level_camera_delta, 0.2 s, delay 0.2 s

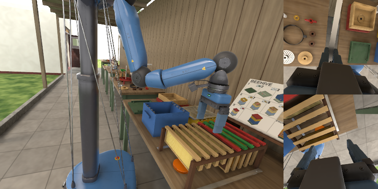R 277 225 453, 0 100 0, 15 0 -99, 94. L -35 99 1714, 42 91 -1, 26 -14 -96, 15. Base. Camera 1227, 3 29 96, 100 -9 0

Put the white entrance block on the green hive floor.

R500500500 L569581484504441502485 B500500500
